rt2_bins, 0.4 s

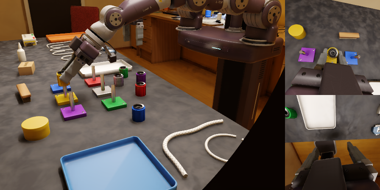R 395 -198 104, 0 0 -100, 0 -100 0, 94. L 779 23 82, 68 -16 -72, -22 -98 1, 34. Camera 980 721 328, -52 -75 -41, -82 57 0

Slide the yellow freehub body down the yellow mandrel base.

0 128 128 128 128 128 128 0 128 127 111 128 128 128 189
